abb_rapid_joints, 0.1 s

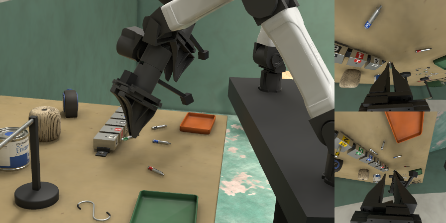R joints 25 -4 124 22 69 -14, 362 -104 138, 36 57 -74, -74 65 14, 24. L joints 37 37 85 48 121 68, 450 74 54, 43 32 -84, -57 82 2, 7. Camera 419 1121 461, -4 -95 -32, -100 2 4
T_ROB_R: MoveAbsJ [24.6,-3.6,123.9,22.1,68.5,-13.6], vmax, fine, tool0;
T_ROB_R: g_MoveTo 23.8;
T_ROB_L: MoveAbsJ [36.7,37.0,84.6,47.8,120.8,68.0], vmax, fine, tool0;
T_ROB_L: g_MoveTo 6.6;

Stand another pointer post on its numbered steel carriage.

T_ROB_R: MoveAbsJ [22.6,-2.7,125.3,18.0,64.8,-7.3], vmax, fine, tool0;
T_ROB_R: g_MoveTo 23.7;
T_ROB_L: MoveAbsJ [36.5,32.8,86.7,44.4,112.9,57.0], vmax, fine, tool0;
T_ROB_L: g_MoveTo 0.0;
